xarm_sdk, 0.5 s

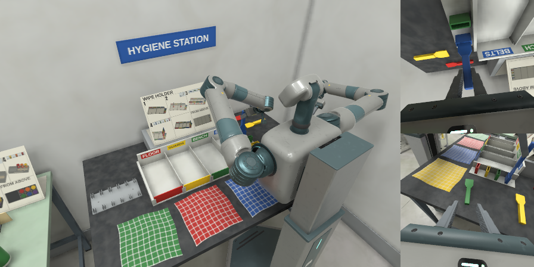R 377 -533 121, -13 76 -64, 99 17 0, 54. L 563 -191 172, 70 -7 -71, 10 100 0, 23. Base. Camera -369 683 982, 69 -40 -60, -53 -85 -4
right.set_servo_cartesian([377.0, -532.8, 121.5, -180.0, -50.1, 99.7])
right.set_gripper_position(360)
left.set_servo_cartesian([563.2, -191.3, 171.6, 179.8, 45.0, 174.3])
left.set_gripper_position(152)
base.move(0.0, 0.0, 0.0)

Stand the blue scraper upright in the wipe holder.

right.set_servo_cartesian([377.2, -532.9, 121.4, -180.0, -50.1, 99.8])
left.set_servo_cartesian([563.5, -191.3, 141.8, 180.3, 44.7, 174.6])
left.set_gripper_position(9)
base.move(-0.2, 0.2, 0.0)
